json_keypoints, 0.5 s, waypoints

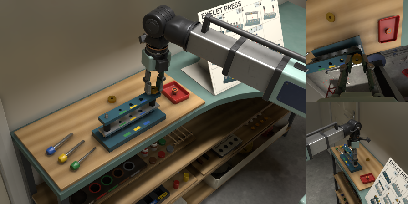R 673 172 134, 0 0 -100, -26 -97 0, 27. Camera 59 795 842, 53 -54 -66, -67 -74 7
{"arm": {"points": [673.3, 172.4, 254.3, 679.2, 195.0, 134.3, 667.1, 149.6, 134.4]}}

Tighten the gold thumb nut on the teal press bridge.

{"arm": {"points": [674.2, 171.6, 253.2, 692.9, 173.9, 133.2, 655.1, 169.5, 133.2]}}
